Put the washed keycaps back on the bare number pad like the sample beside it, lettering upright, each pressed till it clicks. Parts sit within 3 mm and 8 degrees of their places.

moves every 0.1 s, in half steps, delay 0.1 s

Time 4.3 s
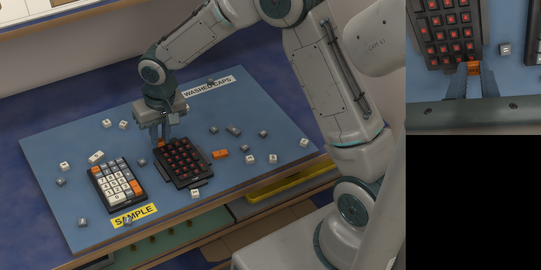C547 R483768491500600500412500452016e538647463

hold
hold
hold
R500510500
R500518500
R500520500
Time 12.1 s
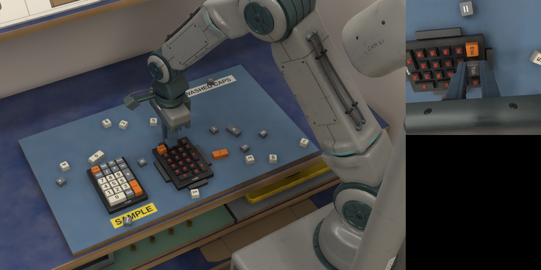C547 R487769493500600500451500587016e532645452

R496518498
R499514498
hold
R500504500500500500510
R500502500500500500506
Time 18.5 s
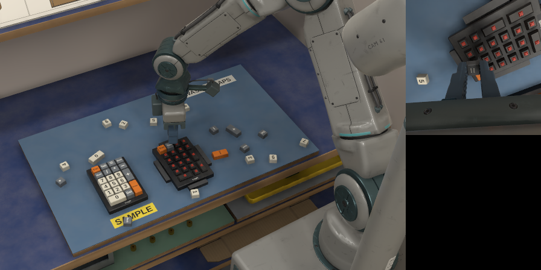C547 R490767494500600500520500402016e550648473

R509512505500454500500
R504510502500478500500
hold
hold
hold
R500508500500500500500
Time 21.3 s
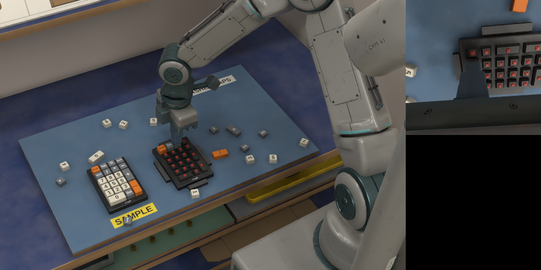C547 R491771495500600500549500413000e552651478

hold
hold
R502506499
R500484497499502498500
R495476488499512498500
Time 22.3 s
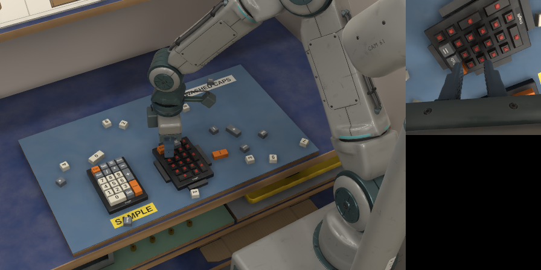C547 R486768483500600500504500400028e548647470

R457500405500608500500
R457500405498608501500
R456498404498608501500
R457500405498608501500
R458506410500604500500
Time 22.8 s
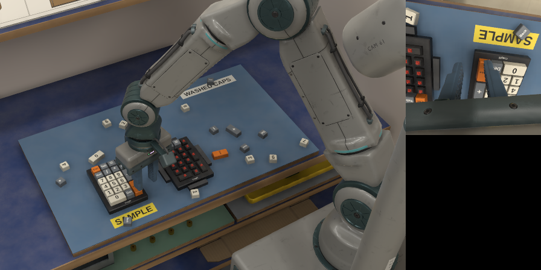C547 R474768458500600500420500441028e534643450

R462512417500594500500e460506442
R471514438498570501500e468508462
R483514464498544501500
R493510482498522501500
hold
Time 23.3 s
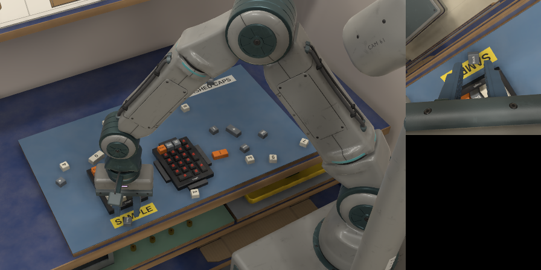C547 R467771442500600500400500501028e525644437

R500500500500500500500
R501500502
R500502500
R503516500500496500500
R501528502500494500500
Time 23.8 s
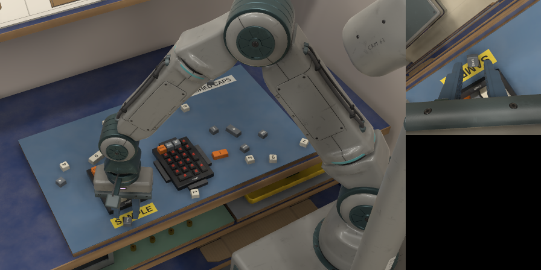C547 R467771441500600500400500502028e524645436

R501530502
R500524500
R502514499
R500506500500500500472
hold
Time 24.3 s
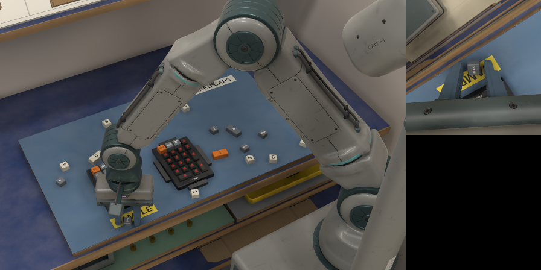C547 R467777442500600500400500499028e520648437

hold
hold
R500496500
R500482500
R501466502500498500500
R507458512500488500500
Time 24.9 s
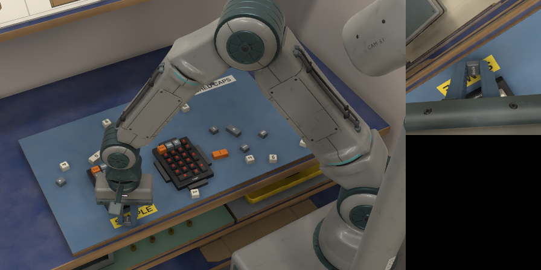C547 R467776442500600500400500499016e521647437

R515460527500472500500
R528470555500444500500
R539478577500420500500
R546490592502404499500
R550496597502396499500
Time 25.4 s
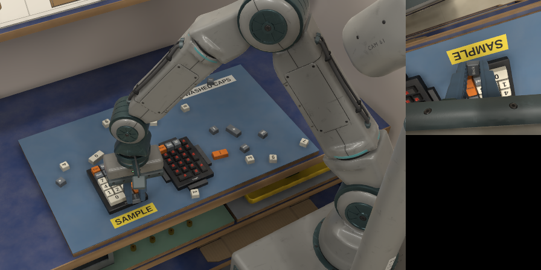C547 R472767452500600500407500462016e531642444

R552500600502394499500
R552500600502394499500
R552500600502394499500
R551500598502394499500e561518576
R548502595502398499500e563522572
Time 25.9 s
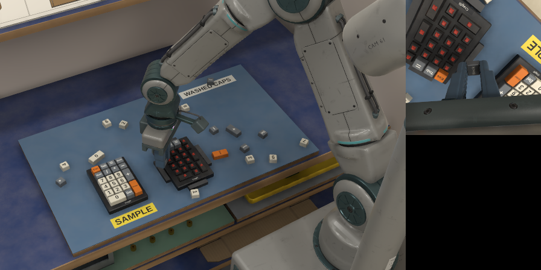C547 R485766478500600500477500403016e544643462

R545504588500406500500e557524562
R533508564500430500500e539522546
R519512539500456500500
R508510516502480499500
R502504506502494499500
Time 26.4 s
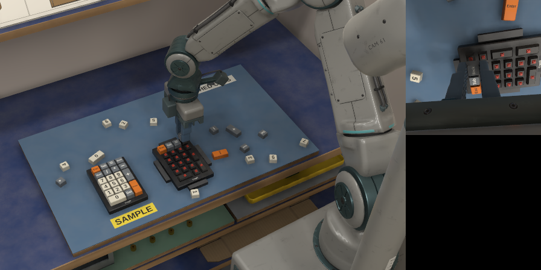C547 R495768497500600500546500411016e557649477

hold
R500500500500500500500
hold
R500508500
R500516500
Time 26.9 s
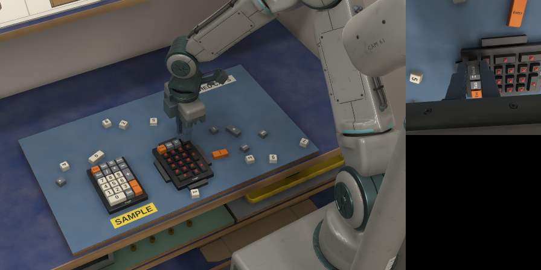C547 R495769498500600500549500413016e556649478

R500518500
R500514500
R502508499
R500504500500500500510
R500500500500500500505
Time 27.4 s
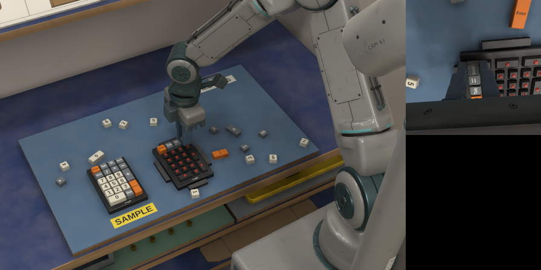C547 R495772497500600500549500413016e555651479

hold
hold
hold
R500490500
R500482500
R500484500
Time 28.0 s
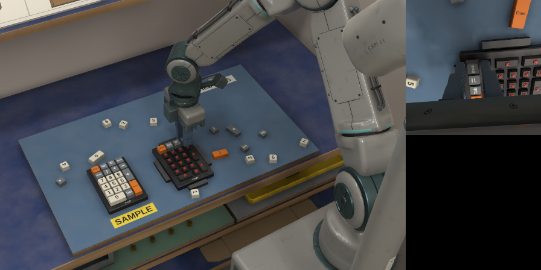C547 R495771497500600500549500413021e555651479

R500494500500498500478
hold
hold
hold
hold
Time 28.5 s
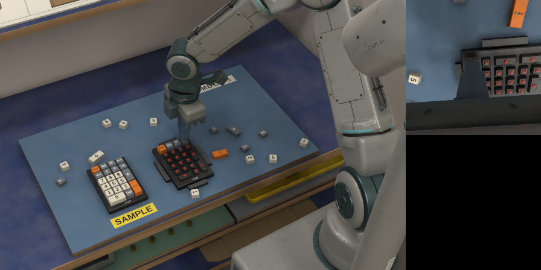C547 R495769498500600500549500413000e556650478

R500508500
R500518500
R500526500
R500528500
R500530500
hold
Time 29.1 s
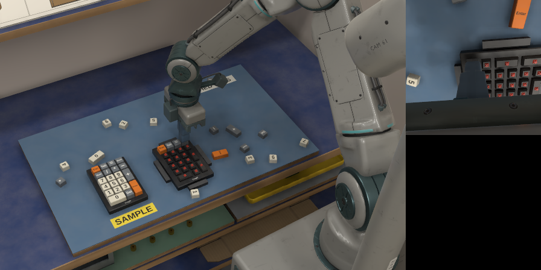C547 R495771497500600501549501413000e555651479

hold
R500506500
R504484499
R517476499498498501500
R540476498500494500524
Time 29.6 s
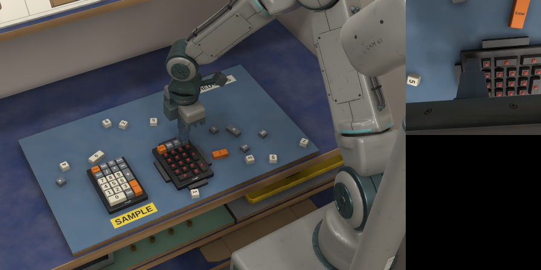C547 R496770497500600500549500413000e556650478

R578488500500488500500
R611498498500484500500
R630504496500480500500
R624510495500480500500
R593516495500486500500
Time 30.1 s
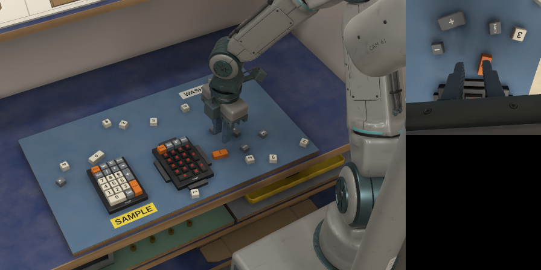C547 R521768497500600500561500420024e570642473

R558516498499492498500
R526510499499496498500
R508504501
hold
hold
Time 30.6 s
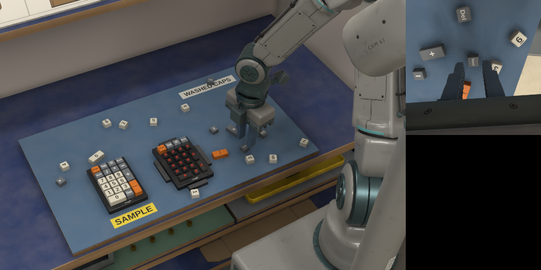C547 R531771496500600500565500424024e577641471

R498514501
R498528501
R500532500500498500500
R500524500
R500512500e499508511
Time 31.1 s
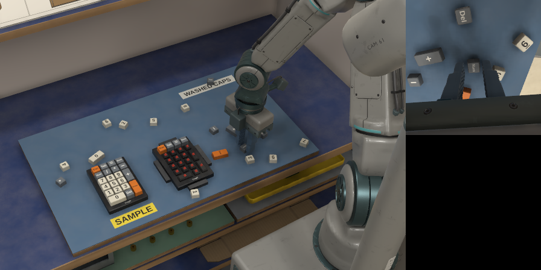C547 R531776496500600500566500424024e575643474

R501504502500500500476e502504506
Re501502502
hold
hold
R500498500
R500484500
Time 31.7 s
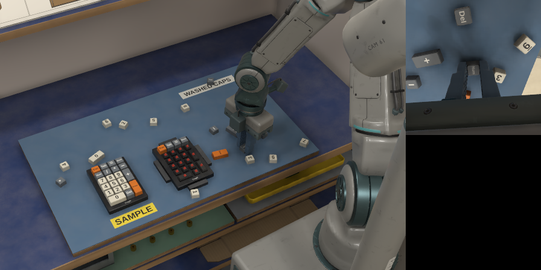C547 R531777496500600500566500425016e575644476

R499466498500504500500
R493458498500514500500
R486460496500530500500
R472470495500556500500
R460480492500582500500
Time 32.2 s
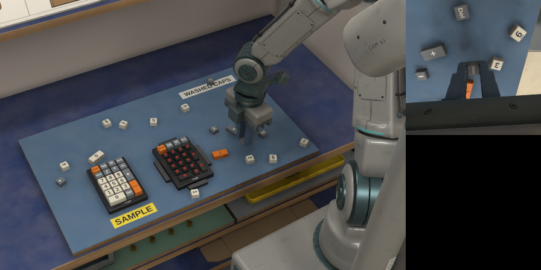C547 R530769496500600500557500418016e577640470

R450490490500600500500
R447496490500606500500
R447500490500608500500
R448500488500610503500
R447500487500610503500e453502484
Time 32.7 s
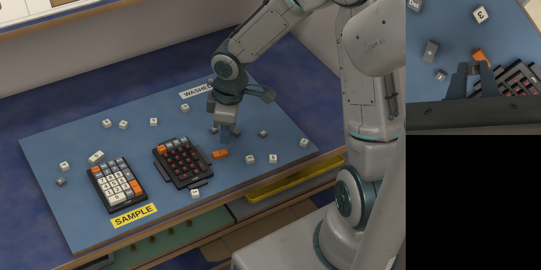C547 R518766494501600500474500403016e563638464

R447500487498610501500e453504484
R447500490498610501500e451506481
R447500490500610500500e449506477
R448500488500610500500
R448500488500610500500
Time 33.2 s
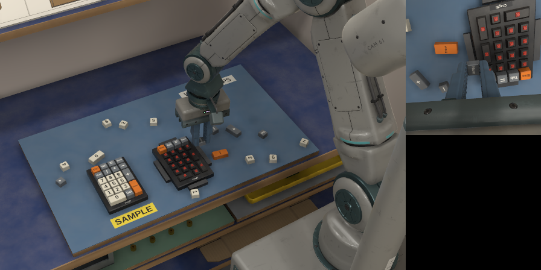C547 R504766490500600500405500470016e550639459

R448498488500610503500
R448500488500610503500
R450500490498604501500
R453504490500596500500
R465508493500572500500
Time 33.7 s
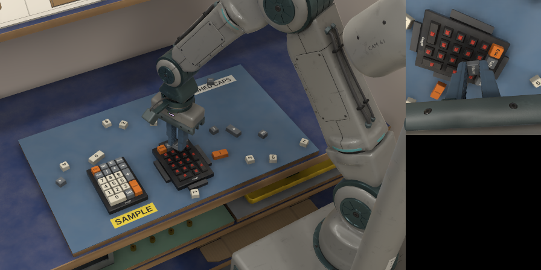C547 R490766487500600500422500563016e537642452

R481512495500544500500
R492508499500520500500
R497504500500508500500
hold
hold
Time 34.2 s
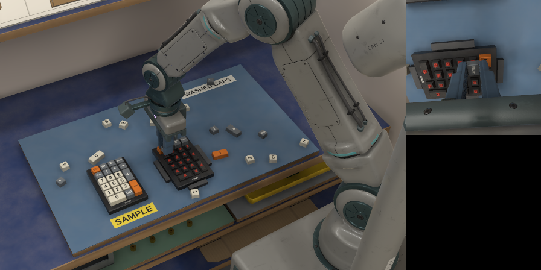C547 R485768486500600500451500587016e531644449

R502508499
R502514499500498500500
R502516499
R500510500
R500506500
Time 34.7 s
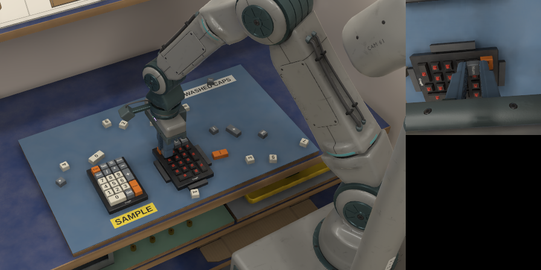C547 R485771486500600500451500587016e530645450

R500502500500500500510
R500500500500500500506
hold
hold
hold
R500494500
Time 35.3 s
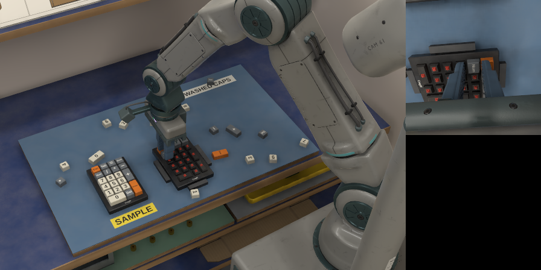C547 R485771486500600500451500587022e530645450

R500488500
R501488502
R501494502500500500478
hold
hold
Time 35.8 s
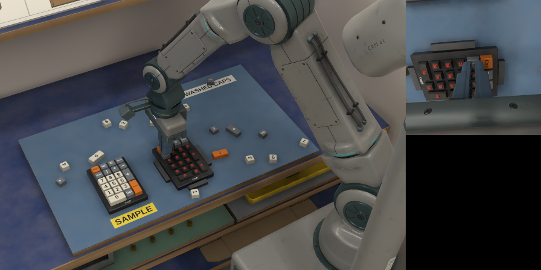C547 R485770486500600500451500587000e531644450

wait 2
R500508500
R500518500
R500526500
R500528500
R502530499
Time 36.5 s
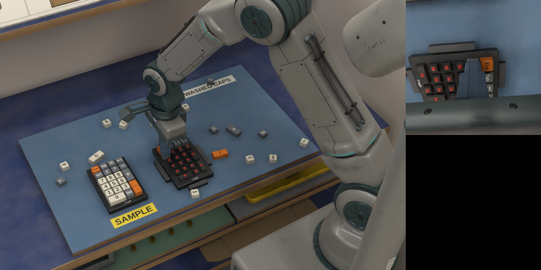C547 R485772486500600500451500587000e530645450

hold
hold
R502504499
R503484500499498498500
R507474512499494498500
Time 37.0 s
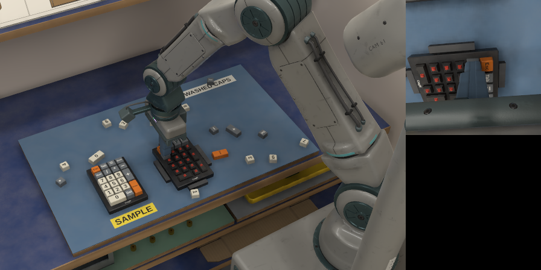C547 R485771486500600500451500587000e530645450

R514474532502486499528
R525488568505472496500e518502534
R537498597505460493500
R547500615506452492500
R549498621508448494500
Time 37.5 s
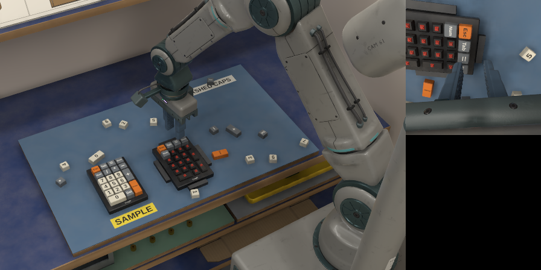C547 R491767502503600503432500573028e534645456

R549498624510446494500
R547498625510446494500
R547500625510446494500
R546500623509448495500
R545504619510450497500
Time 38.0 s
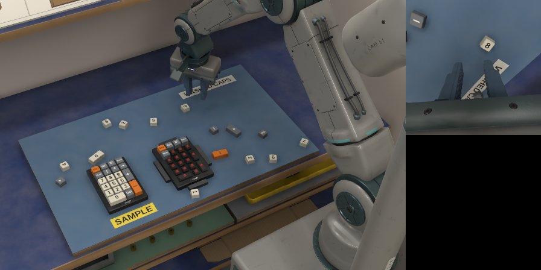C547 R504767535505599513405500532028e541651471

R539510608510454499500
R529516578507464499500
R518516550506478500500
R506508523503490500500
hold
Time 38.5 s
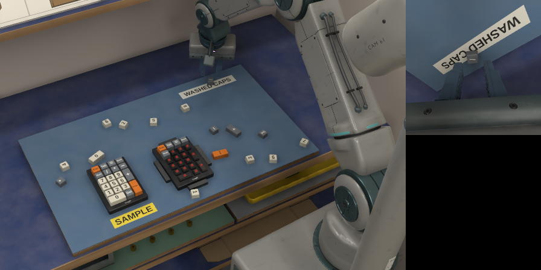C547 R512770556500598519400500501028e548659484

R500500500
hold
R500502500
R502516499
R502530499
R500534500
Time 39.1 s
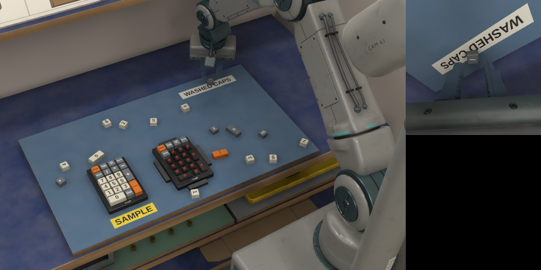C547 R512773556500598519400500501028e548660485

R500526500
R500514500
R502506499502500499472
hold
hold
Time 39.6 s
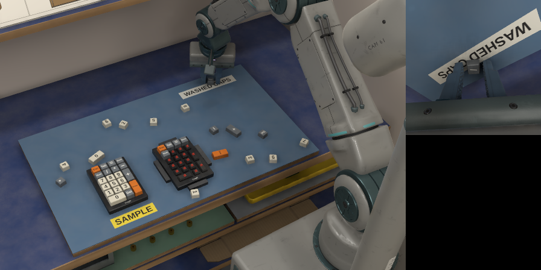C547 R512777556501598520400500501017e547663487

hold
R500498500
R499482498
R497464497
R496456485500506500500
R491458468498514501500
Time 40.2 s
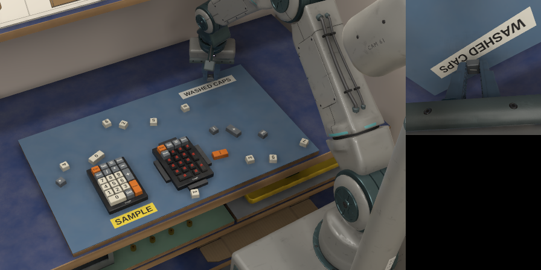C547 R511772556501598520400500501017e547661485

R479468437498528501500e484462453
R470478411500540500500e467460439
R463490390500550500500
R461498382500554500500
R461502382500554500500
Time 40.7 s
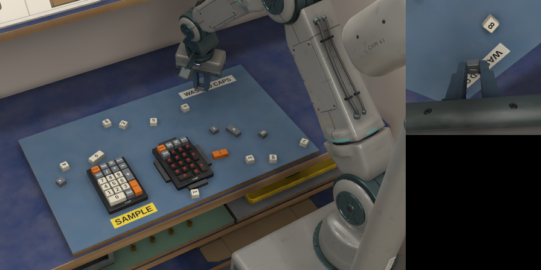C547 R505766535506598519406500534017e541651472

R461500382500554500500
R461500382497554500500
R462500380497554500500
R462502386498552501500
R465502396500548500500
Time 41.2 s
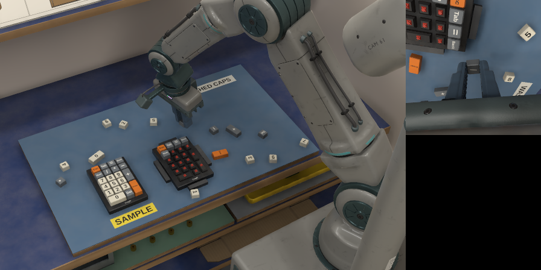C547 R495767503515598513433500574017e530646452

R474508422500534500500
R485512450498522501500
R495510478
R498504494
R500500500500500500500
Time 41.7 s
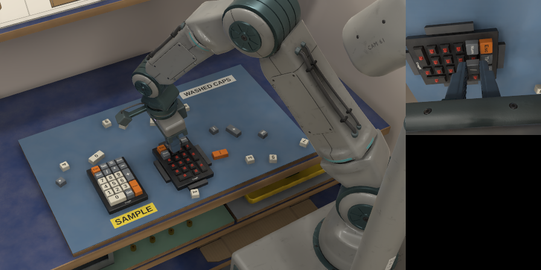C547 R490768489517598510451500587017e525646443

hold
R501500502
R500506500
R498512501500498500500
R498514501
R501510502
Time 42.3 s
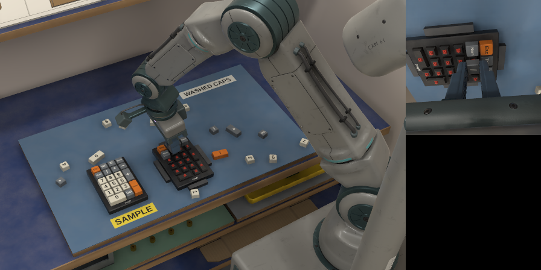C547 R490770489517598510451500587017e524647443

hold
R500502500500500500510
R500500500500500500505
R500500500
hold
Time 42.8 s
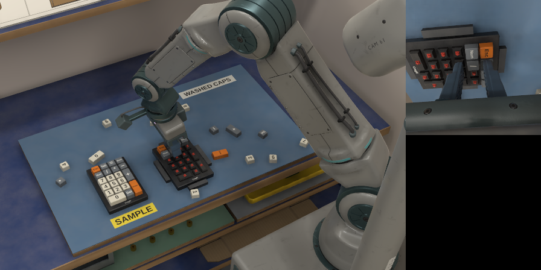C547 R490771489517598510450500587022e524647444

hold
R500492500
R500488500497500503500
R499492498489500517500
R500498500481500534478
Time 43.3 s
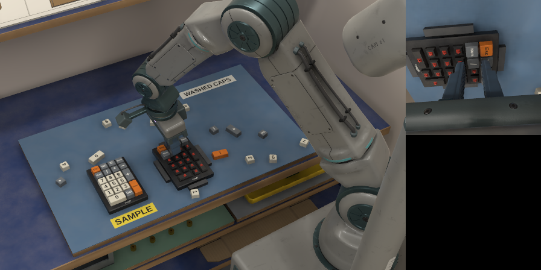C547 R489770489515598508450500587022e525646444

R501498502486500527500
R501498502495500512500
hold
R500502500
R501510502
